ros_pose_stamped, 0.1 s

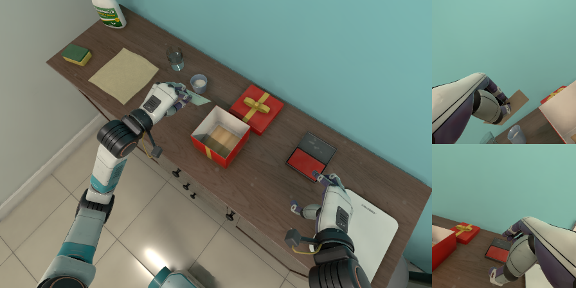R 581 -62 984, 24 49 -84, 97 -6 24, 70, tips 15 5 122, 21 90 123, 4 90 123, -13 90 119, -28 91 104. L 608 336 972, 71 -4 -70, -70 1 -71, 0, tips 15 -43 122, 21 -54 121, 4 -53 122, -13 -51 119, -28 -52 107. Camera 376 10 1552, 27 27 -92, 62 -78 -5
right_pose: {position: {x: 0.5815, y: -0.0617, z: 0.9844}, orientation: {x: -0.678, y: -0.677, z: -0.270, w: 0.094}}
right_gripper: {position: 0.0698}
right_thumb: {thumb_x: 0.0145, thumb_y: 0.0052, thumb_z: 0.1224}
right_index: {index_x: 0.0211, index_y: 0.0898, index_z: 0.1226}
right_middle: {middle_x: 0.0040, middle_y: 0.0900, middle_z: 0.1230}
right_ring: {ring_x: -0.0125, ring_y: 0.0904, ring_z: 0.1194}
right_little: {little_x: -0.0275, little_y: 0.0907, little_z: 0.1036}
left_pose: {position: {x: 0.6080, y: 0.3360, z: 0.9717}, orientation: {x: -0.643, y: 0.662, z: -0.282, w: 0.262}}
left_gripper: {position: 0.0000}
left_thumb: {thumb_x: 0.0154, thumb_y: -0.0427, thumb_z: 0.1217}
left_index: {index_x: 0.0208, index_y: -0.0542, index_z: 0.1209}
left_middle: {middle_x: 0.0042, middle_y: -0.0530, middle_z: 0.1222}
left_ring: {ring_x: -0.0127, ring_y: -0.0507, ring_z: 0.1189}
left_little: {little_x: -0.0281, little_y: -0.0523, little_z: 0.1067}

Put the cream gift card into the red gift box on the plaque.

right_pose: {position: {x: 0.5815, y: -0.0620, z: 0.9843}, orientation: {x: -0.678, y: -0.677, z: -0.270, w: 0.094}}
right_gripper: {position: 0.0699}
right_thumb: {thumb_x: 0.0146, thumb_y: 0.0045, thumb_z: 0.1224}
right_index: {index_x: 0.0210, index_y: 0.0901, index_z: 0.1233}
right_middle: {middle_x: 0.0040, middle_y: 0.0902, middle_z: 0.1230}
right_ring: {ring_x: -0.0125, ring_y: 0.0906, ring_z: 0.1194}
right_little: {little_x: -0.0276, little_y: 0.0909, little_z: 0.1038}
left_pose: {position: {x: 0.6108, y: 0.2854, z: 0.9753}, orientation: {x: -0.661, y: 0.665, z: -0.250, w: 0.242}}
left_thumb: {thumb_x: 0.0163, thumb_y: -0.0539, thumb_z: 0.1168}
left_index: {index_x: 0.0204, index_y: -0.0476, index_z: 0.1190}
left_middle: {middle_x: 0.0039, middle_y: -0.0493, middle_z: 0.1209}
left_ring: {ring_x: -0.0125, ring_y: -0.0496, ring_z: 0.1184}
